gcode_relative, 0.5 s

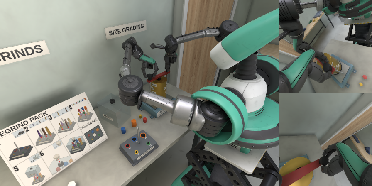R 505 -79 280, 0 0 -100, 63 -78 0, 31, tips 10 22 124, 24 69 125, 6 66 125, -10 41 58, -22 40 53. L 505 81 286, 1 -1 -100, 47 88 0, 32, tips 16 -24 124, 24 -69 126, 6 -72 125, -10 -41 58, -22 -41 53. Base. Camera -100 621 712, 66 -50 -56, -63 -78 -5

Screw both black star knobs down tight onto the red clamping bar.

T1 G91 G1 X-0.2 Y0.5 Z-0.1 A0.0 B0.0 C0.0 S44.9
T1 M100 (thumb) 3.1 -7.9 0.4
T1 M100 (index) 0.0 4.6 0.0
T1 M100 (middle) 0.0 9.3 0.5
T1 M100 (ring) 0.1 0.8 4.9
T1 M100 (little) -0.3 0.0 2.9
T2 G91 G1 X-0.2 Y-0.1 Z-0.5 A0.0 B0.0 C0.0 S43.7
T2 M100 (thumb) -0.4 4.1 0.0
T2 M100 (index) -0.8 -6.8 0.0
T2 M100 (middle) 0.0 -5.1 0.1
T2 M100 (ring) 0.1 1.1 6.4
T2 M100 (little) -0.3 1.0 3.9
